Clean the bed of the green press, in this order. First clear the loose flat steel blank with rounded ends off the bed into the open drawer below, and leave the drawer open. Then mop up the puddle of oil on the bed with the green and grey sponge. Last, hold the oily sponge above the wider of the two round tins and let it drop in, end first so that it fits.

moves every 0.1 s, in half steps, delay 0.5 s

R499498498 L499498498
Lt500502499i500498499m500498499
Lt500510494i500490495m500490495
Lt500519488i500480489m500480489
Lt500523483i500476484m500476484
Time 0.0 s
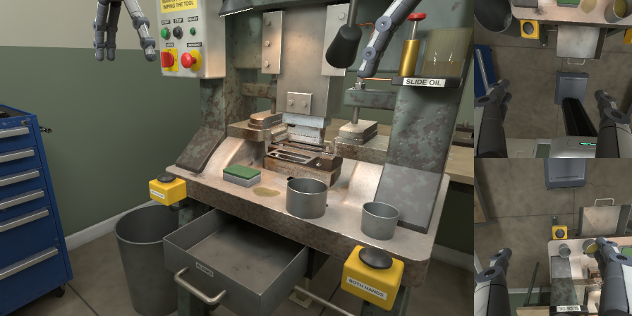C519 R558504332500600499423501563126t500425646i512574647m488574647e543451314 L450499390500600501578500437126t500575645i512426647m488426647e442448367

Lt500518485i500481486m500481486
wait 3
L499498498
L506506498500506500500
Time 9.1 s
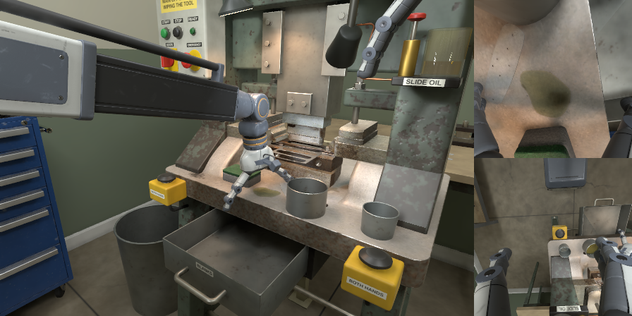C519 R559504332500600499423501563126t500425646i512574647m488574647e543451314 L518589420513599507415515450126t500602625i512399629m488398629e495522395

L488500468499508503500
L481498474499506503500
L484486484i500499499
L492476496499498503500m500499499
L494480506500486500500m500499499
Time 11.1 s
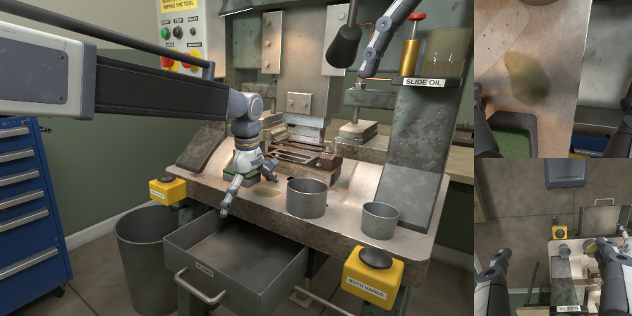C519 R559504332500600499423501563126t500425646i512574647m488574647e543451314 L511588416507599509436512424126t500602625i512398629m488398629e491521390

L513500502499524503500
L510500499498518501500
hold
hold
Lm500499499
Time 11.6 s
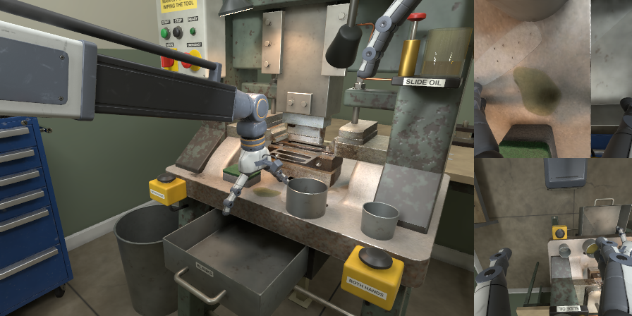C519 R559504332500600499423501563126t500425646i512574647m488574647e543451314 L516588417510599508422513439126t500602625i512398629m488398629e494522392

hold
L501500497
L504502501501508502500
L508502504500514500500i500499499
L510502499500522500500
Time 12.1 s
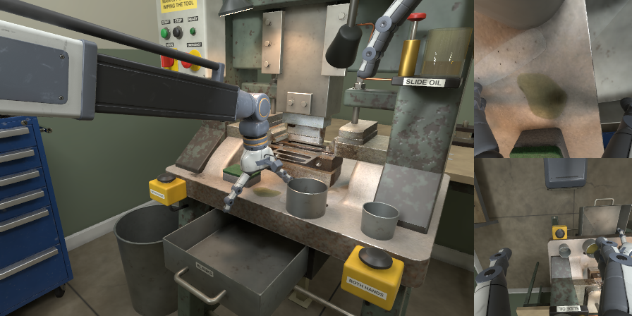C519 R559504332500600499423501563126t500425646i512574647m488574647e543451314 L518588418511599507417513446126t500602625i512398629m488398629e496522393

L510500493498526501500
L506498479499524503500
L500498473499520504500m500499499
L495498470499516504500
L493498477499510503500
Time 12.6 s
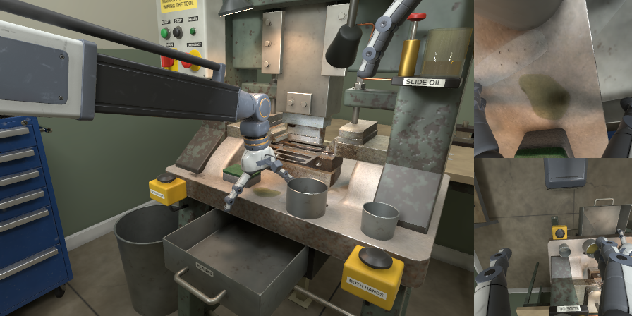C519 R559504332500600499423501563126t500425646i512574647m488574647e543451314 L519589419512599507414514451126t500602625i512398629m488398629e496522394

L495500485m500499499
hold
hold
hold
L489498491
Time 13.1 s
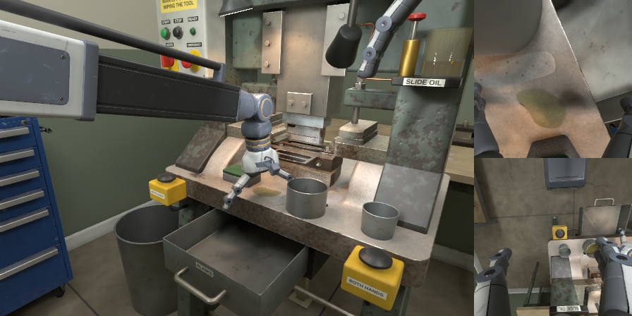C519 R559504332500600499423501563126t500425646i512574647m488574647e543451314 L519589414512599505407513466126t500602625i512398628m488398628e497522391

L480498483499500503500
L472500479499498503500
L472500479
L472500479501498502500
L472500478
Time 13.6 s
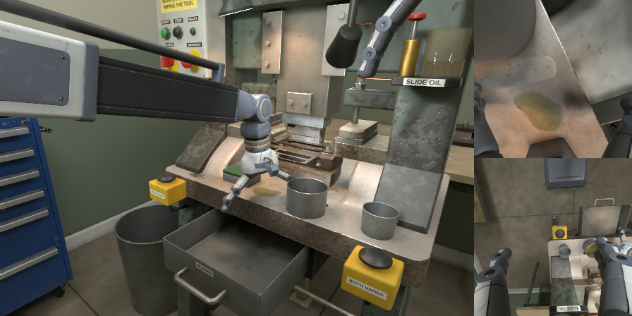C519 R559504332500600499423501563126t500425646i512574647m488574647e543451314 L519589413513599504407513467126t500602625i512397628m488397628e496522390

L473500475499498503500
L475500474
L477500474m500500501
L477500474i500500501
L476500472501498502500m500502501
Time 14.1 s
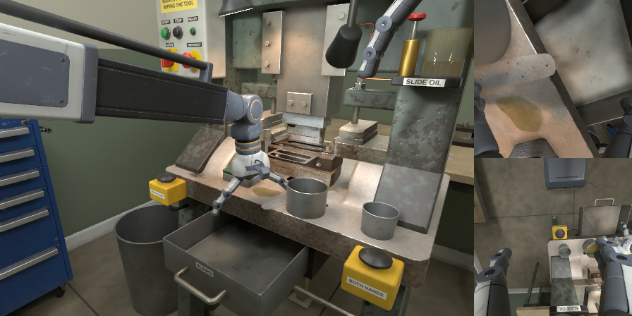C519 R559504332500600499423501563126t500425646i512574647m488574647e543451314 L513589408512599505407513466126t500602625i512397628m488397628e491522386

L478498471500496500500i500502502m500503502
L480498471500496500500i500504502
L481498473499496503500m500502500
L481500474m500500498
L484500478m500500497
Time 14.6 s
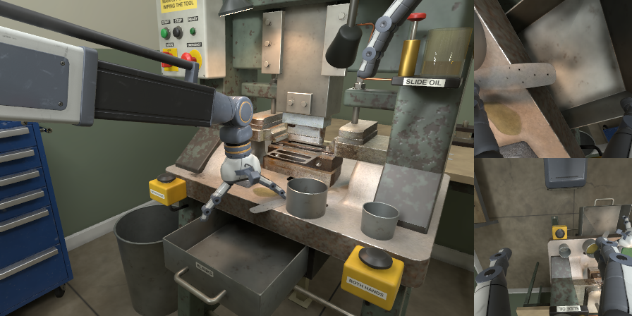C519 R559504332500600499423501563126t500425646i512574647m488574647e543451314 L507589402512599504407513465126t500602625i512395627m488395627e485522380

L489502487m500500496
L496502493499500503500m500499495
Li500498498m500498493
Lm500496491
Lm500494489
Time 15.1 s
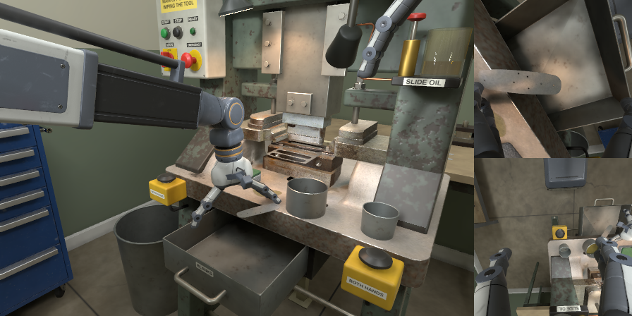C519 R559504332500600499423500563126t500425646i512574647m488574647e543451314 L502588395512599505409513462126t500602625i512399630m488398630e480521373

Li500498498m500493487
Li500498498m500497495
Li500498498m500502501
Li500498498m500504503
Lm500502502
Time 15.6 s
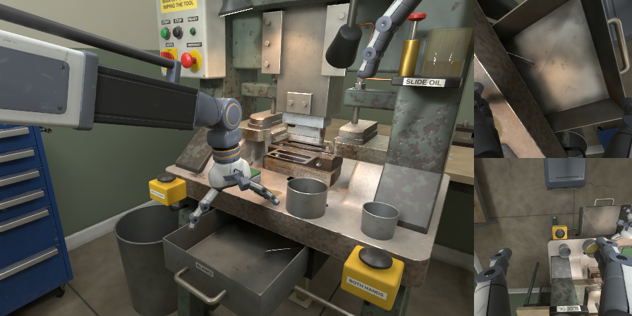C519 R559504332500600499423501563126t500425646i512574647m488574647e543451314 L501588394512599505409513461126t500602625i512399629m488397628e479521371

Li500498498m500500499
L497494499m500500498
L496480501499496503500i500497498m500499497
L493460504500490500500t500493506i500507504m500507503
L489434512501484497500t500488511i500513509m500512506
